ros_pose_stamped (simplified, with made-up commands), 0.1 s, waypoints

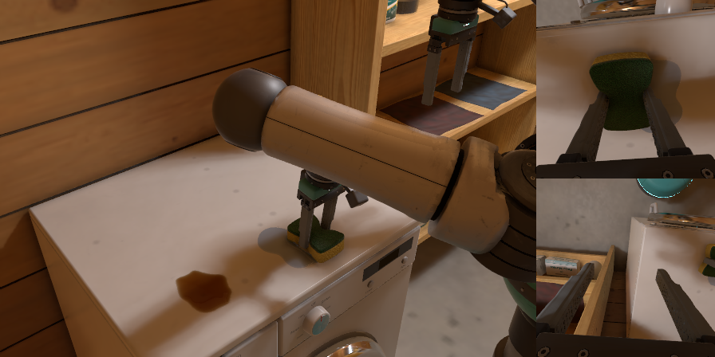R 353 -201 1092, 0 0 -100, 0 100 0, 80. L 394 76 873, 12 -1 -99, 0 100 -1, 43. Camera -123 608 1481, 65 -53 -55, -64 -77 -1
right_pose: {position: {x: 0.3533, y: -0.2013, z: 1.0922}, orientation: {x: 0.001, y: 1.000, z: 0.001, w: 0.000}}
right_gripper: {position: 0.0800}
left_pose: {position: {x: 0.3942, y: 0.0762, z: 0.8726}, orientation: {x: 0.000, y: 0.998, z: -0.005, w: 0.060}}
left_gripper: {position: 0.0426}

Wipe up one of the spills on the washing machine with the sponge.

right_pose: {position: {x: 0.3535, y: -0.2003, z: 1.0923}, orientation: {x: 0.001, y: 1.000, z: 0.000, w: 0.000}}
left_pose: {position: {x: 0.3890, y: 0.1325, z: 0.8726}, orientation: {x: -0.003, y: 0.998, z: -0.001, w: 0.059}}
left_gripper: {position: 0.0409}
